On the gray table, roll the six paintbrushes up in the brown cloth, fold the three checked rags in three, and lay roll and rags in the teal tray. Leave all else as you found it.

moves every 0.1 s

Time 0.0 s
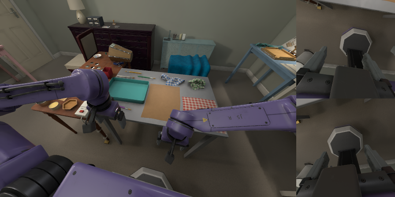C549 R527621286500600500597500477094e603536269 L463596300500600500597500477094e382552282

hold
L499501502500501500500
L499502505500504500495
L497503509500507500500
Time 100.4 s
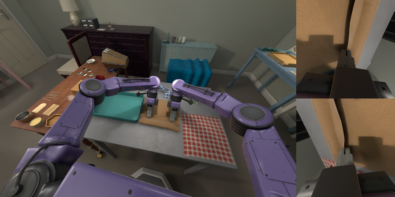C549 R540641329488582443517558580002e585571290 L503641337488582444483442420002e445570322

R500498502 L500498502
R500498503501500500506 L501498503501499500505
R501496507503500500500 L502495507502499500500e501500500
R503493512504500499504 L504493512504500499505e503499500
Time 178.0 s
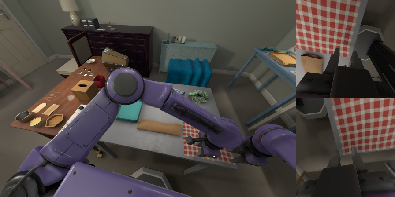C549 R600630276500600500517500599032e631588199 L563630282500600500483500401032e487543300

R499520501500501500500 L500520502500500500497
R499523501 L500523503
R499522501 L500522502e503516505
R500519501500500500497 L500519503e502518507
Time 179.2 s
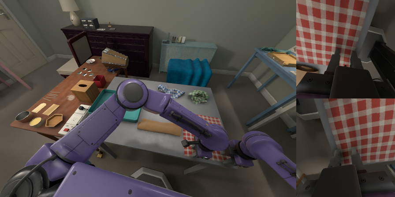C549 R600644277500600500518500598029e630590198 L563644284500600499483499401030e489555303

hold
hold
R500500500
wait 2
R500501500
L500502500
R500502500 L500503500
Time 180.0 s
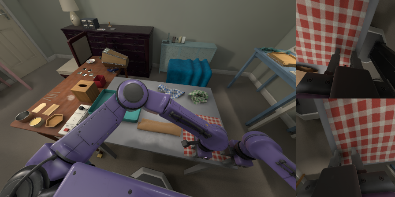C549 R600645277500600500517500598029e630590199 L563645284500600499483500401030e489556303

L500504500
R500502501500500500496 L500504501500500500495
R500502502
R501502503500500500494 L500503503500500500494
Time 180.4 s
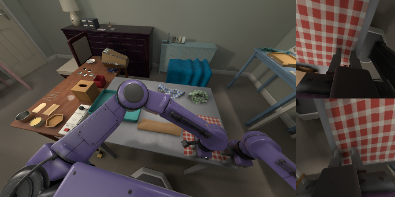C549 R600645277500600500517500598030e630590199 L563645284500600500483500401025e489556304

R501502503 L500503504
R501503504 L500503505500500500494
R501503504500500500494
R501502504 L501503504500500500495
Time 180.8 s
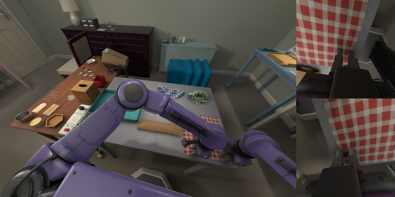C549 R600645278500600500517500598018e631588201 L563645285500600499483499401017e489556304

R501502504500500500494 L501503505
R501502504 L501503505501500501496
R501503504500500500496 L500503505
R502503504 L500503504500500500497
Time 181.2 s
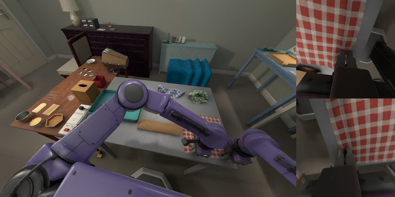C549 R600645279500600500517500598008e632587202 L564645286500600500483500401008e489556304

R502503504500500500497 L500504505500500500500
R501502504 L500504505
R501503504500500500497 L501503505
hold
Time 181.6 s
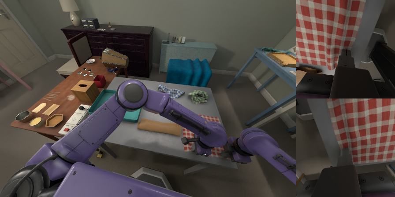C549 R600645280500600500517500598000e633585203 L564645287500600500483500402001e489556304

L500504503
hold
R501503501
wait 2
R500502497 L499503498
R499502494 L498503494
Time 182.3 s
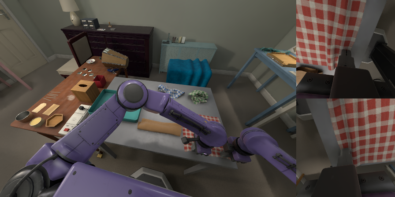C549 R600645281500600500517500599000e633585203 L564645287500600500483500401001e489556304

R498502490 L497503491
R498502488 L496503488
R498502487 L496503487
R498502489500500500500 L497503488
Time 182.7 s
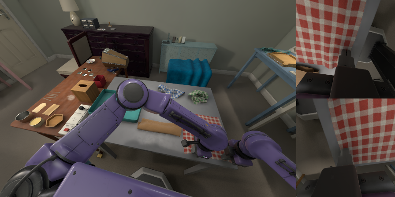C549 R600645277500600500517500598000e630590199 L563645284500600500483500401000e489555303

R498502492 L498503492
hold
hold
hold
R500500499 L499501499
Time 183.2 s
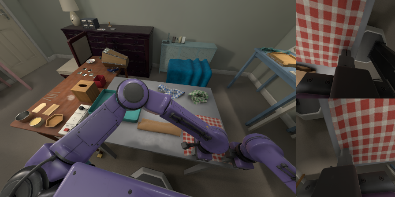C549 R599645275500600500517500598000e629592196 L562645282500600500483500401000e489554303

R500498500500500500510 L500499499500500500507
R500496501500500500508 L500497499
R501494502500500500507 L500495501500500500512
R501494503 L500494503
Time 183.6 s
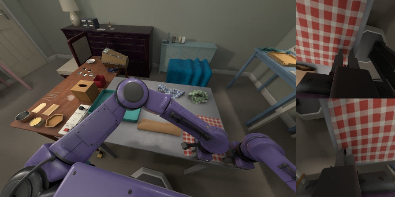C549 R599644275500600500517500598015e629591197 L562644282500600500483500401017e489554303

R501496505500500500514 L501496505500500500512
R502498506 L502498505
R502499506500500500508 L502499505500500500507
R502500505 L501500505
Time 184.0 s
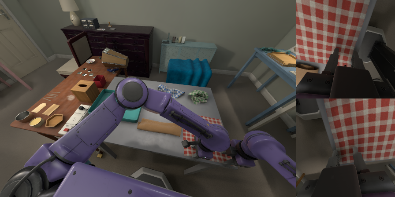C549 R600642277500600500517500598037e630589198 L563643283500600500483500401036e489553303

R501500504500500500503 L501500504500500500504
R501500504 L501500503
L501500502
R500502502 L500502501
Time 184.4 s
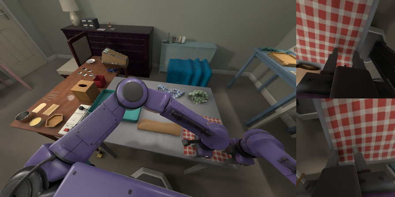C549 R600642278500600500517500598040e631588200 L563643285500600500483500401040e489554303

R500505501 L500505501
R500506500 L500506500e500507502
R500506500 L500506500
R500505500 L499505500
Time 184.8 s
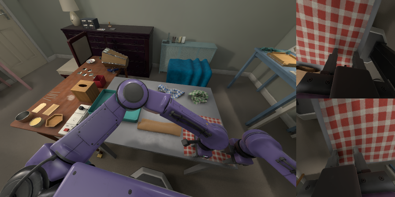C549 R600644278500600500517500599040e631588200 L563644285500600500483500401040e489555303

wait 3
R500502500 L500503500
hold
hold
R500503500
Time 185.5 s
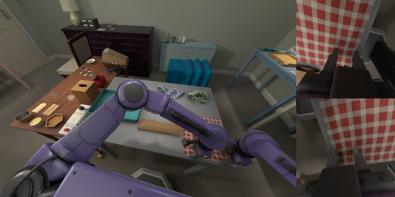C549 R600645279500600500517500599040e631588201 L563645285500600500483500401040e489556304

R500503500500500500495 L500503500500500501495
hold
hold
L500503501500500500500
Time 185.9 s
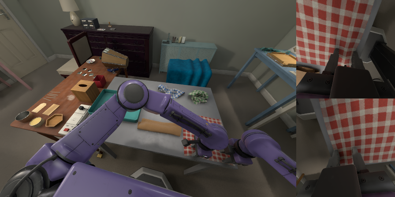C549 R600645279500600500517500599035e631587201 L564645285500600500483500401035e489556303

R500502500500500501495 L500503501500500500495
hold
hold
R501503500
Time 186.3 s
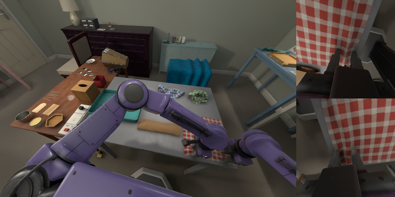C549 R600645279500600500517500599030e631588201 L563645285500600500483500401030e489556304

R501503500500500500496 L500503500500500500496
hold
hold
hold
R501503501500500500495 L500503500500500500495
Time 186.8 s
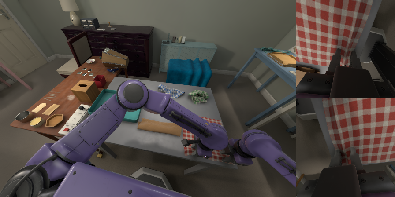C549 R600645278500600500517500599026e631588201 L564645285500600500483500401026e489556304

hold
hold
hold
R500502500500500500495 L500503501500500500495
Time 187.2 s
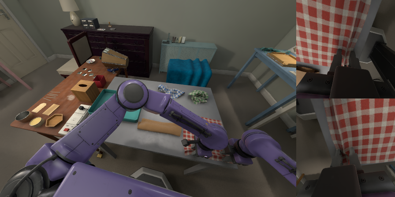C549 R600645279500600500517500599022e632587201 L564645285500600500483500401021e489556304

hold
R500503500
hold
R500503500500500500496 L500503501500500501496
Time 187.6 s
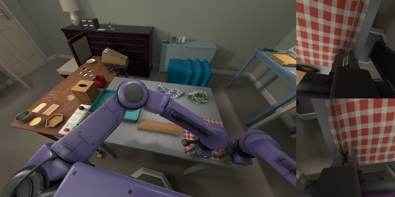C549 R600645279500600500517500599013e631587201 L563645285500600500483500401013e489556304

hold
hold
hold
R501503501500500500496 L500504501500500500496
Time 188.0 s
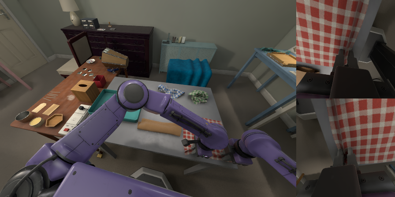C549 R600645279500600500517500599008e631587201 L564645285500600499483499401009e489556304

hold
L500503501
hold
R501503500500501500497 L500503501500500500497
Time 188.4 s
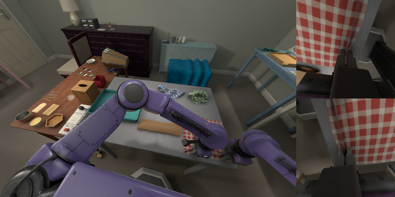C549 R600645279500600500517500599003e632587201 L564645285500600499483499401003e489556304

hold
R501503500500500500505 L499503500500500500505
hold
R501503500500500500497 L500503500500500501497
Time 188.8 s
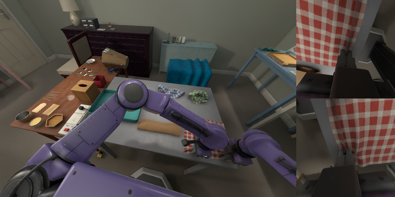C549 R600645279500600500517500599006e631587201 L563645285500600499483500401005e489556304

R500503500500500500497
hold
L500503500500500500500
hold
R501503500499501500504 L500504501500500500504
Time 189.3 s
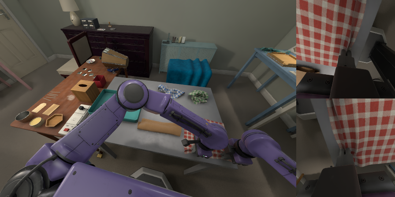C549 R600645279500600500517500599003e631587201 L564645285500600500483500401002e489556303

hold
hold
R501503500500500501500
hold
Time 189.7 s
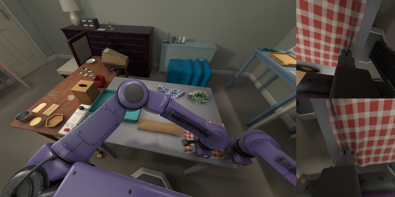C549 R600645279500600500517500598003e632587201 L564645285500600499483499401002e489556304

hold
hold
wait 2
R501501500500500500490 L500502501500500500490
R501500501 L500500501
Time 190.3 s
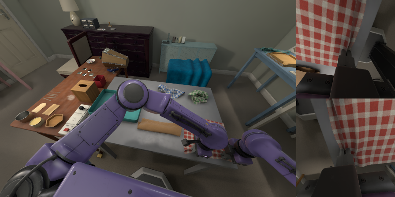C549 R600644279500600500517500599002e631587201 L564645285500600499483499401002e489556303

R501498502500501499500 L500497503
R501495503 L500494504500501500500
R501492504 L500491505
R501490506499501500500 L501490506
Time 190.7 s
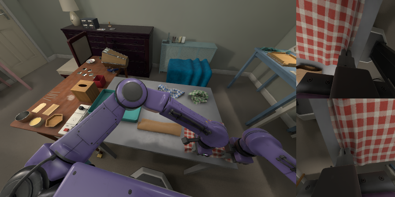C549 R600643280500600500518500598002e632586202 L563642286500600499482499402002e488555304

R501490508 L501490508500501501500
R502491509 L502491510
R502493509499500500500 L502492511
R502494510 L502493511499500500500
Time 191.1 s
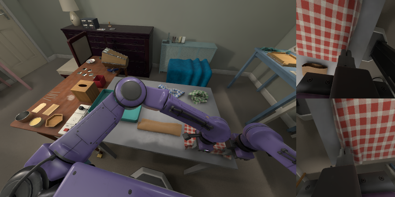C549 R601640283500600499519501598002e633581206 L564639290499600499481499402002e487554304

R502495511499500500500 L502494512
R502497512 L502496513
R502498512499500500500 L502498514499500500500
R502500512 L502500514499500501500
